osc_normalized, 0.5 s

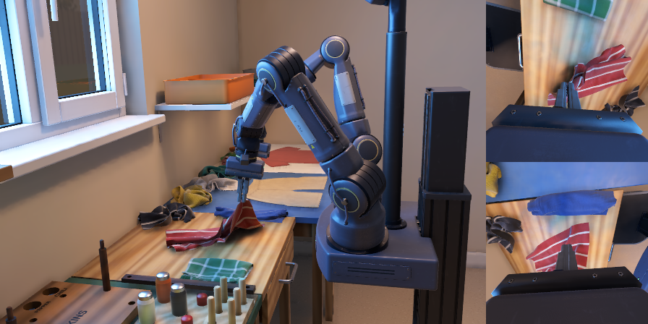R 430 -179 933, 16 11 -98, -99 1 -16, 0. L 410 -5 910, 14 0 -99, 99 9 14, 3. Base. Camera 41 1355 1353, 25 -94 -23, -97 -25 -4

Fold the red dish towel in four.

[0.005, 0.011, 0.038, -0.012, -0.017, -0.002, 1.00, 0.020, 0.024, 0.046, 0.002, -0.016, -0.012, 0.91, 0.000, 0.000, 0.000]
